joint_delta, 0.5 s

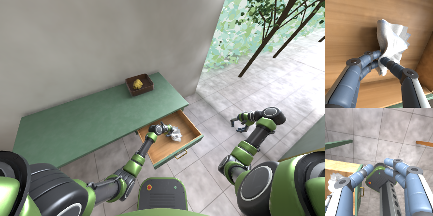R joints 46 20 99 44 -111 109, 472 -519 948, 1 0 -100, -71 -70 -1, 22, tips 0 -20 146, 12 19 147, -12 19 147. L joints -25 4 83 41 -45 127, 513 -64 757, 14 -23 -96, 49 -83 27, 0, tips 0 11 145, 12 -4 148, -12 -5 147. Torso joints 637. Base. Head 0 52. Camera 108 -2 1636, 62 0 -79, 0 -100 0

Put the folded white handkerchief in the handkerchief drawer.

R500500499500500500499t500500500i500500500m500500500 L568427490655526311500t500474485i500523487m500519490 B500500500
